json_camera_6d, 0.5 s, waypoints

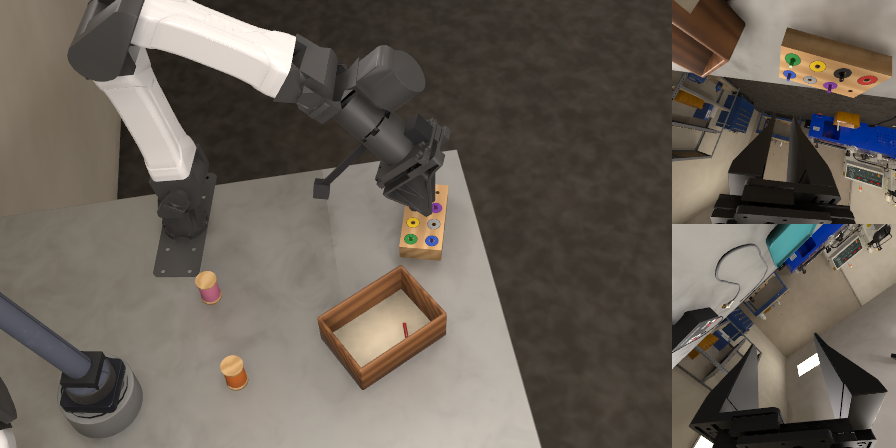R -65 419 800, 97 -14 18, -17 -97 17, 75. L 122 -28 1159, 73 58 36, 24 -71 66, 22. Camera 1009, -8 -61 -79
{"right": {"position": [-0.065, 0.419, 0.800], "rotation": [-0.154, 0.200, 0.968, -0.170, -0.970, 0.173], "gripper": 0.075}, "left": {"position": [0.122, -0.028, 1.159], "rotation": [-0.644, 0.394, 0.656, 0.239, -0.711, 0.661], "gripper": 0.022}}

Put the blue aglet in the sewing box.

{"right": {"position": [-0.065, 0.419, 0.800], "rotation": [-0.154, 0.200, 0.968, -0.170, -0.970, 0.173], "gripper": 0.075}, "left": {"position": [0.131, 0.013, 1.195], "rotation": [-0.590, 0.315, 0.744, 0.293, -0.775, 0.560], "gripper": 0.022}}
